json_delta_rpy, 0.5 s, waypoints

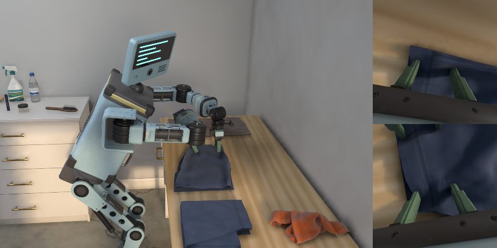R 441 80 841, 40 -1 -91, 0 -100 2, 60. L 570 84 838, 4 0 -100, 0 -100 0, 59. Base. Camera 187 -1794 1772, 10 92 -38, 99 -10 1

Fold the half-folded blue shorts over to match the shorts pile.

{"right": {"position": {"x": 0.9, "y": 8.5, "z": -2.1}, "rotation": {"roll": 0.1, "pitch": 0.2, "yaw": -0.5}, "grip": 0.33}, "left": {"position": {"x": 0.3, "y": 9.2, "z": -2.1}, "rotation": {"roll": -0.1, "pitch": 0.6, "yaw": 0.0}, "grip": 0.32}, "base": {"forward": -0.5, "left": -0.3, "turn_left": 0.0}}
